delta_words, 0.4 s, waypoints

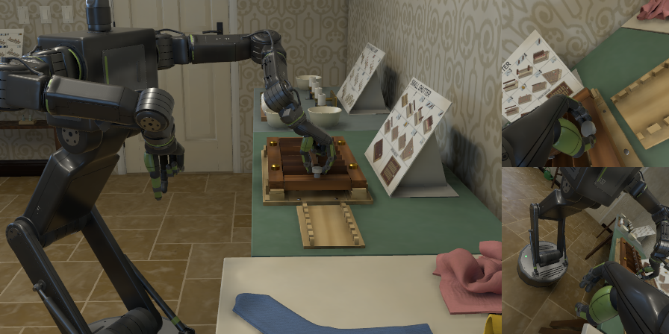R -202 437 1240, 0 100 0, -3 0 100, 26, tips 15 26 124, 23 68 126, 7 67 125, -10 41 66, -21 39 60. L 171 511 1606, -1 100 1, -100 -1 -2, 22, tips 16 -28 124, 24 -65 125, 6 -65 125, -9 -40 59, -21 -40 53. Base. Camera 588, -1 30 95, 100 2 0

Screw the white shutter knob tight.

R right 0 close 1t500500500m500499500r500500500l500500500 L left 1 tipnear 1 cw 41 close 14t500485496i499508498m500506497r499499498l500499499 B500500500
